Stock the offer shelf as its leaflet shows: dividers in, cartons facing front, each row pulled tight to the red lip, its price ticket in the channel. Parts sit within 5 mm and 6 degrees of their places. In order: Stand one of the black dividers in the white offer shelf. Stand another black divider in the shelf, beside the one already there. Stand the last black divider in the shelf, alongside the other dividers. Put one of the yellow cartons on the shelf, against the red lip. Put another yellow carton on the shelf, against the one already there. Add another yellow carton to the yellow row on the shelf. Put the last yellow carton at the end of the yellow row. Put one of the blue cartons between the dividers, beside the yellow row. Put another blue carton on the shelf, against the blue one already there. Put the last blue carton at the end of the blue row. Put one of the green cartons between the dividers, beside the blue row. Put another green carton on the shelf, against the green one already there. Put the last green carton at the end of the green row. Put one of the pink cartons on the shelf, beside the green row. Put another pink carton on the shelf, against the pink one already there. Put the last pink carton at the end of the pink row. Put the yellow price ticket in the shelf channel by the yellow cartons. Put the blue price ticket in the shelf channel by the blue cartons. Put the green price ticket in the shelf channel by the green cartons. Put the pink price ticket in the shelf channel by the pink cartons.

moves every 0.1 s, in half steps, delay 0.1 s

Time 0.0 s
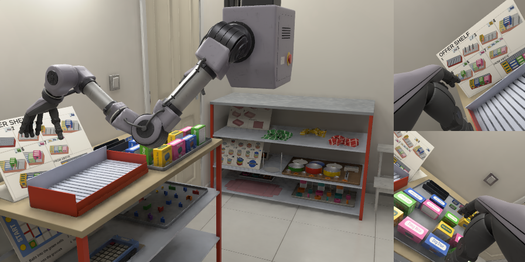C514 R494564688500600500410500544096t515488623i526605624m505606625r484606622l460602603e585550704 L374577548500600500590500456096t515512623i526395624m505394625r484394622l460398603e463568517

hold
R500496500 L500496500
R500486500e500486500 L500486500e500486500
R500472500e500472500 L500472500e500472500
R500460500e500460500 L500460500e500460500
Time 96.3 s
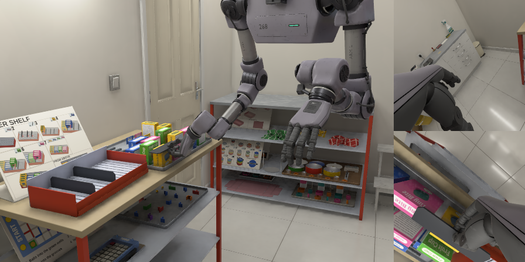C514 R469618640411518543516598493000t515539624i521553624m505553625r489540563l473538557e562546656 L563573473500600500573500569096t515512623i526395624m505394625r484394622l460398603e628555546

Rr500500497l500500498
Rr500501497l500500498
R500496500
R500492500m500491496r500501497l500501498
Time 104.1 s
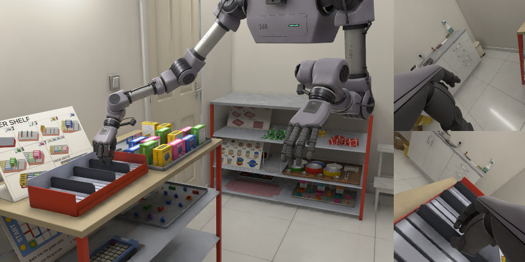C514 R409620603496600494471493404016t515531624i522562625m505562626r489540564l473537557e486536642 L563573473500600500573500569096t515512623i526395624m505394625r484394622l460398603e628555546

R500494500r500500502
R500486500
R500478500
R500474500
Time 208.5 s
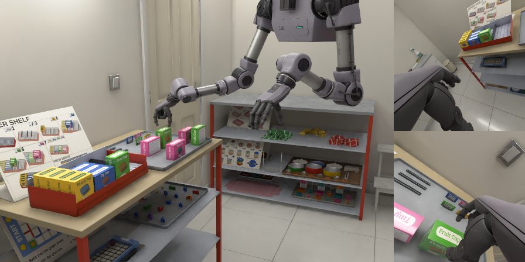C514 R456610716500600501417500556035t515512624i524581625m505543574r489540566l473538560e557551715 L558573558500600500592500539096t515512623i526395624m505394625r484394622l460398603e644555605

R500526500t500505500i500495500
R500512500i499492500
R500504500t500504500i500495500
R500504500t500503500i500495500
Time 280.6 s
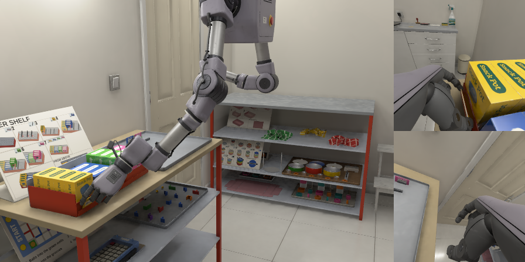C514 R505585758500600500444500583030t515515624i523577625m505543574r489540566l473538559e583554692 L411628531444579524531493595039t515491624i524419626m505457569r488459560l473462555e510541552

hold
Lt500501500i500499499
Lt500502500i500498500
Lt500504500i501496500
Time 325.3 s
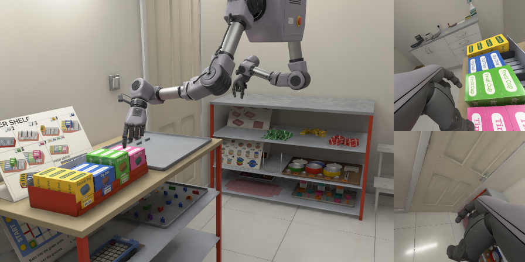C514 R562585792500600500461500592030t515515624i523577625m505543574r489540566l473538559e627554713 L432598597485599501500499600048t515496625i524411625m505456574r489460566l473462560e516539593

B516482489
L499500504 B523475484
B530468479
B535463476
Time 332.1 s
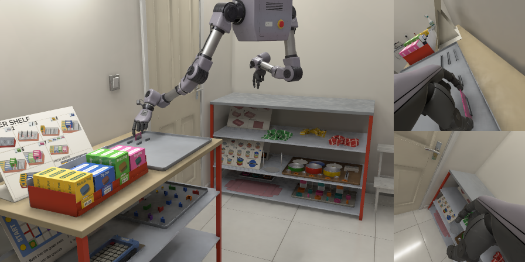C514 R605585893500600500492500600030t515515624i523577625m505543574r489540566l473538559e641554797 L418630751486599507533498594038t515491625i523420626m505456569r488459561l473462555e501548740

L500480500
L500472498502500502500
L502464489504506507500
L505458476507512513500
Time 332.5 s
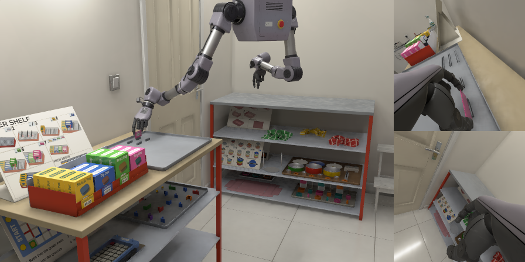C514 R605585893500600500492500600030t515515624i523577625m505543574r489540566l473538559e641554797 L418626751485599507533498594038t515491625i523420626m505456568r488459561l473461555e501547736

L510440461512518520500
L513424452515524525500
L516414448518528527500
L515418452519528525500
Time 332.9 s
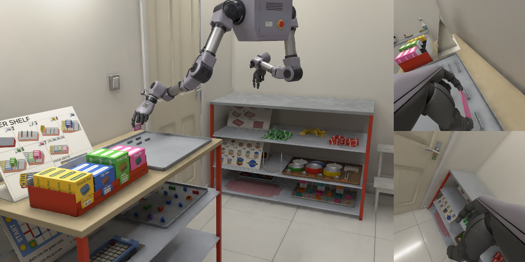C514 R605585893500600500492500600030t515515624i523577625m505543574r489540566l473538559e641554797 L420611743471594519547497588038t515491625i523420626m505456568r488459561l473461555e506536704

L511434463518524519500
L508456478513516512500
L504476491508508507500
L501492496
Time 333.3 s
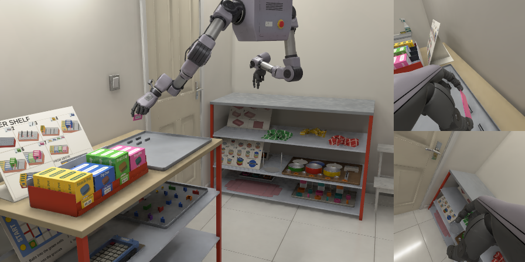C514 R605585893500600500492500600030t515515624i523577625m505543574r489540566l473538559e641554797 L422598737463587533560495580038t515491625i523420626m505456568r488459561l473461555e501516687

hold
hold
hold
hold
B498502502
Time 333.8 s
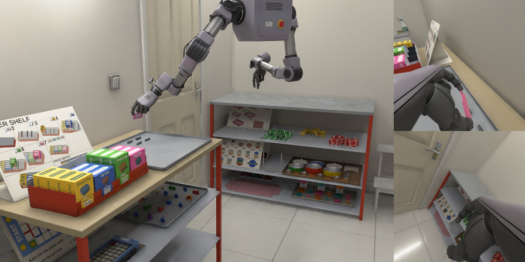C514 R605585893500600500492500600030t515515624i523577625m505543574r489540566l473538559e641554797 L422598737463587534560495580038t515491625i523420626m505456568r488459561l473461555e501516686

B492507506
B483514513
B474522520
B467528526
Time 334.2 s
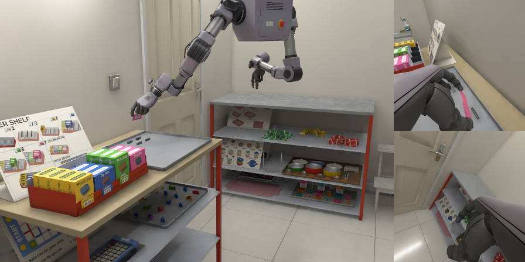C514 R600585885500600500489500599030t515515624i523577625m505543574r489540566l473538559e639554790 L423598723462587532557495582038t515491625i523420626m505456568r488459561l473461555e503516675

B460533531
B455536535
B450540539
B448542541
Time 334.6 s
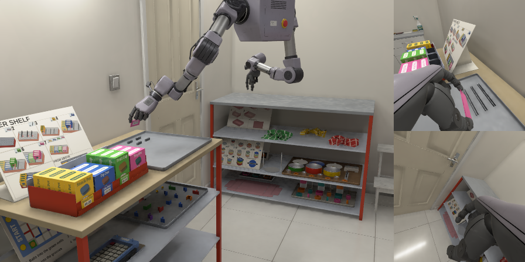C514 R587585861500600500479500598030t515515624i523577625m505543574r489540566l473538559e635554771 L427598681459587528549495587038t515491625i523420626m505456568r488459561l473461555e512516642

B448542540
B448541540
B452538538
B456536535
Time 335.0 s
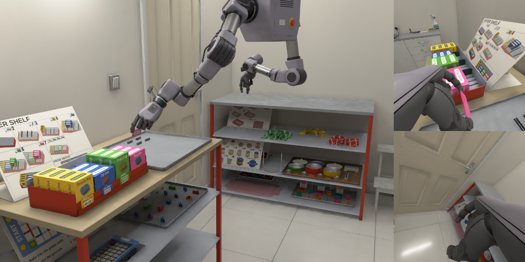C514 R575585832500600500467500594030t515515624i523577625m505543574r489540566l473538559e634554748 L438598634456587523538495592038t515491625i523420626m505456568r488459561l473461555e527516606

B462531530
B468527525
B476520519
B485513512
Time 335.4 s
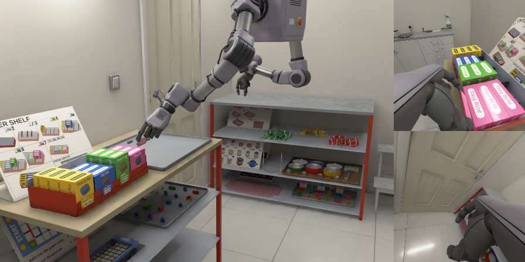C514 R569585812500600500460500592030t515515624i523577625m505543574r489540566l473538559e634554733 L447598604454587520531495595038t515491625i523420626m505456568r488459561l473461555e538516584

hold
hold
hold
hold
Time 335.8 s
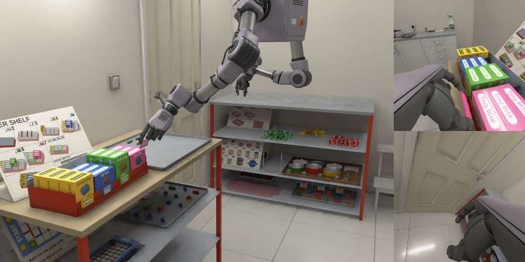C514 R568585811500600500459500591030t515515624i523577625m505543574r489540566l473538559e634554732 L449598602454587520530495595038t515491625i523420626m505456568r488459561l473461555e540516581

hold
hold
hold
L498516500
L498536500
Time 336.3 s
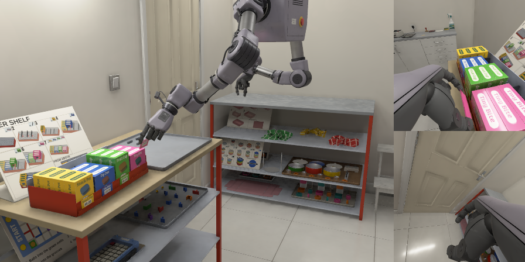C514 R568585810500600500459500591030t515515624i523577625m505543574r489540566l473538559e634554732 L449598602454587519530495595038t515491625i523420626m505456568r488459561l473461555e541517582

L497558505500500502500
L495572503501500504500
L493580506
L491578506500500502500
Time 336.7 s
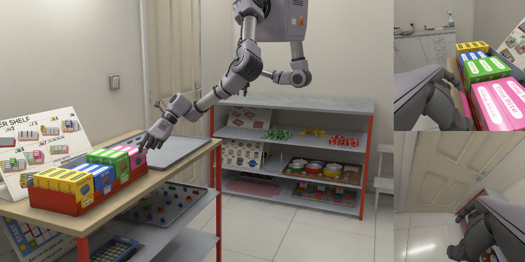C514 R568585810500600500459500591030t515515624i523577625m505543574r489540566l473538559e634554732 L447611602453586520530495595038t515491625i523420626m505456568r488459561l473461555e545533594

L488560509
L486536509
L489516504
hold
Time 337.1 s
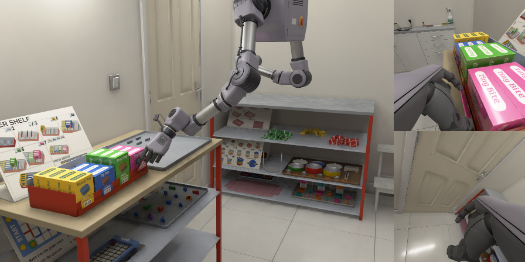C514 R568585810500600500459500591030t515515624i523577625m505543574r489540566l473538559e634554732 L445622604452586520530495595038t515491625i523420626m505456568r488459561l473461555e544539603

hold
L502500500
hold
hold
hold
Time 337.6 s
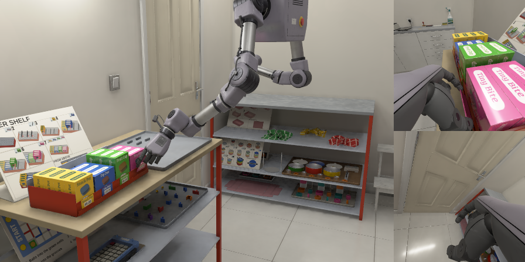C514 R568585810500600500459500591030t515515624i523577625m505543574r489540566l473538559e634554732 L445622604452586520530495595038t515491625i523420626m505456568r488459561l473461555e544540603

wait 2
L495506503502500502500
L491512506
L493516504
L496514501
L500512500
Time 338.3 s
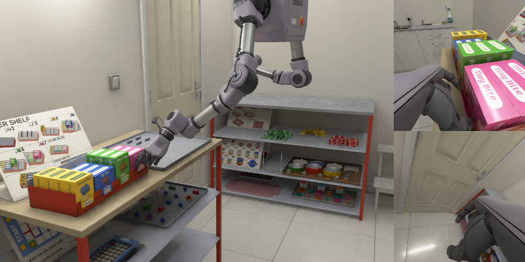C514 R568585810500600500459500591030t515515624i523577625m505543574r489540566l473538559e634554732 L443625605452585521530494595038t515491625i523420626m505456568r488459561l473461555e543542606

L500512500
hold
L500502500
hold
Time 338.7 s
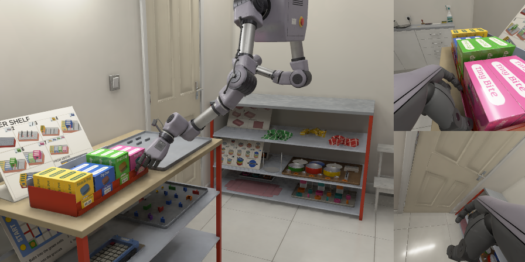C514 R568585810500600500459500591030t515515624i523577625m505543574r489540566l473538559e634554732 L443627605452585521530494595038t515491625i523420626m505456568r488459561l473461555e542543608

hold
Lt500498500i500502500
Lt500501500i500501500
Li500499500
Lt500501500
Lt500501500i500498500
Lt500502500
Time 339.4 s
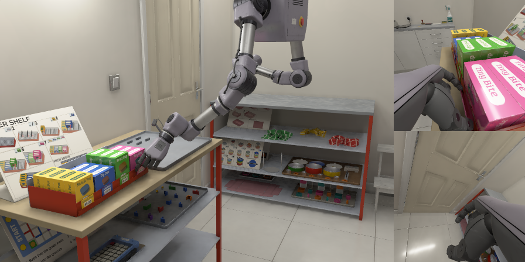C514 R568585810500600500459500591030t515515624i523577625m505543574r489540566l473538559e634554732 L443627605452585521530494595040t514492625i524419626m505456568r488459561l473461555e542543608

Lt500503500i500497500
Li500495500m500500502r500501502l500501502
Lm500500504r500501503l500501503
Lt501500500m500500505r500501504l500501503
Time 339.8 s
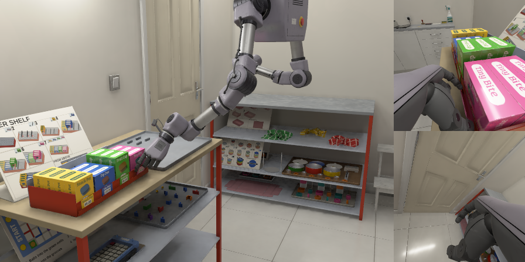C514 R568585810500600500459500591030t515515624i523577625m505543574r489540566l473538559e634554732 L443627605452585521530494595045t514495625i524415626m505456569r489460562l473462556e542543608

L504502499r500500503l500500502
L511502496497500496500m500500502l500500502
L514502489r500500501
L508500482500502498500
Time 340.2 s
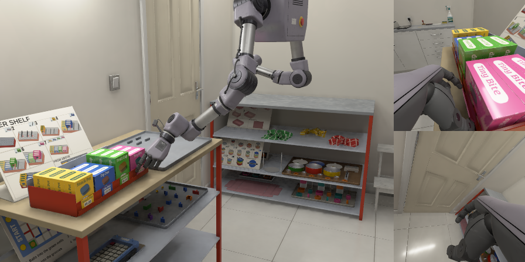C514 R568585810500600500459500591030t515515624i523577625m505543574r489540566l473538559e634554732 L445627604453586520530495595045t515495625i524413626m505457574r489460566l473462559e543542607

L497502478
L488502480
L483502487
L483502495
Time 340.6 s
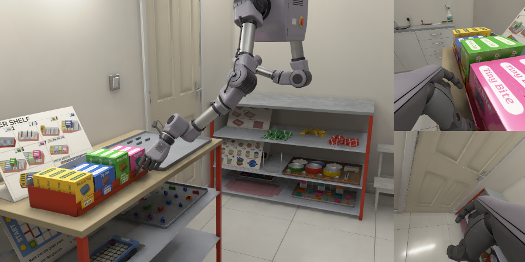C514 R568585810500600500459500591030t515515624i523577625m505543574r489540566l473538559e634554732 L443628600454586520531494595045t515495625i524413626m505457574r489460566l473462560e541541606

L486502501
L491500504
hold
L498500500
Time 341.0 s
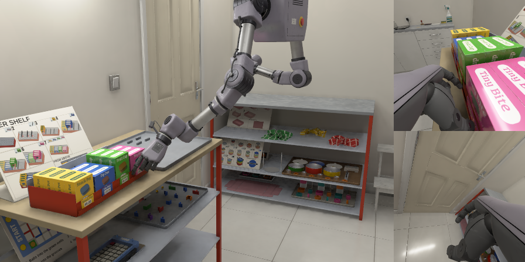C514 R568585810500600500459500591030t515515624i523577625m505543574r489540566l473538559e634554732 L441628600454586520531494595045t515495625i524413626m505457574r489460566l473462560e540542607

hold
hold
hold
L504498499
L509494496
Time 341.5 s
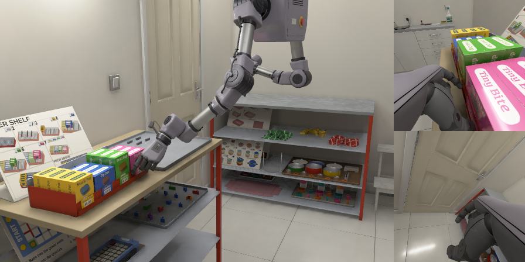C514 R568585810500600500459500591030t515515624i523577625m505543574r489540566l473538559e634554732 L441628600454586520531494595045t515495625i524413626m505457574r489460566l473462560e540542607

L517490492
L522484489t500503500i501496500
L520472490t500506500i501493500
L516460490t500509500i501490500
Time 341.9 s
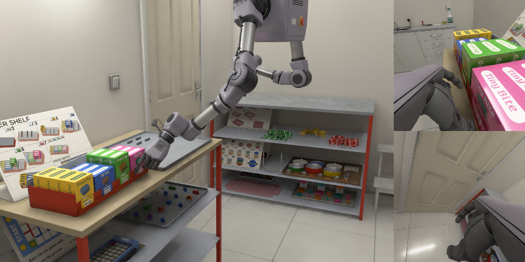C514 R568585810500600500459500591030t515515624i523577625m505543574r489540566l473538559e634554732 L446624598453586520531494595050t515497625i524409626m505457574r489460566l473462560e543538601

L518438490t500508500i501492500
L526422486
L530414486
L526416488500500500500
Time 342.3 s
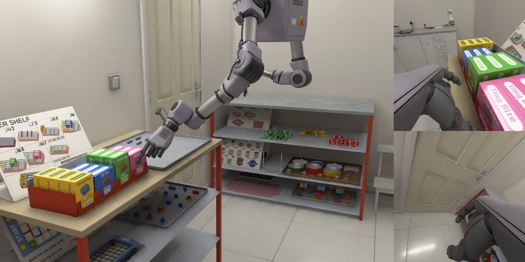C514 R568585810500600500459500591030t515515624i523577625m505543574r489540566l473538559e635554732 L450611596453586520531495595062t515505625i525401626m505457574r489460566l473462560e546529590

L521432492
L515456493
L507478496
L502492500
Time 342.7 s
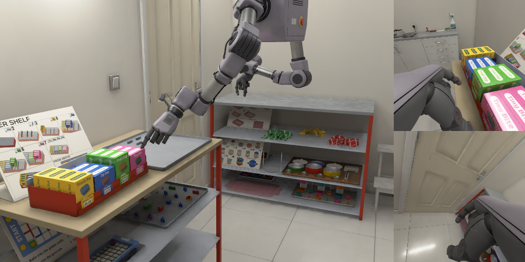C514 R568585810500600500459500591030t515515624i523577625m505543574r489540566l473538559e634554732 L454598594453586520530495595062t515506625i525401626m505457574r489460566l473462560e539506576

hold
hold
hold
hold
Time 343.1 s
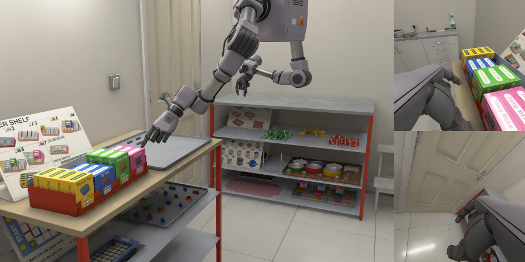C514 R568585810500600500459500591030t515515624i523577625m505543574r489540566l473538559e634554732 L454598594453586520530495595062t515506625i525401626m505457574r489460566l473462560e539506576

hold
hold
hold
hold
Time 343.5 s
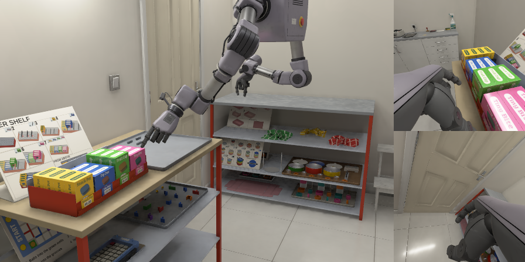C514 R568585810500600500459500591030t515515624i523577625m505543574r489540566l473538559e634554732 L454598594453586520530495595062t515506625i525401626m505457574r489460566l473462560e539506576

hold
hold
hold
hold
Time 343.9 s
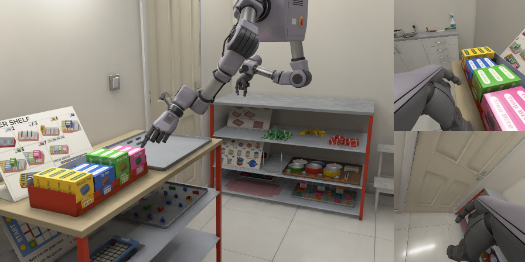C514 R568585810500600500459500591030t515515624i523577625m505543574r489540566l473538559e634554732 L454598594453586520530495595062t515506625i525401626m505457574r489460566l473462560e539506576

done
